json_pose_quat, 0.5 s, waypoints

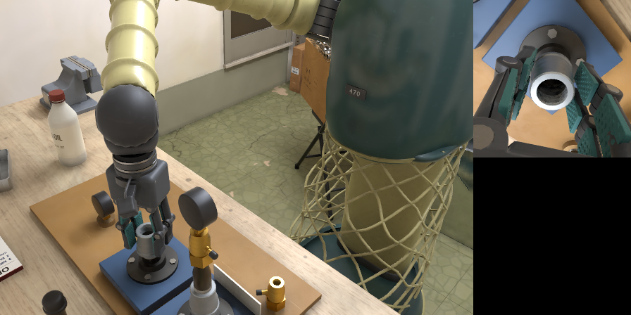R 842 38 105, 0 0 -100, 49 -87 0, 42. Base. Camera 1080 527 620, -55 -62 -56, -74 67 0
{"arm": {"position": [0.842, 0.038, 0.105], "rotation": [0.001, 0.967, 0.255, -0.002], "gripper": 0.042}, "base": [0.000, 0.000, 0.000]}

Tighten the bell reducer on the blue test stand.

{"arm": {"position": [0.843, 0.038, 0.105], "rotation": [0.002, 0.971, -0.238, 0.002], "gripper": 0.033}}
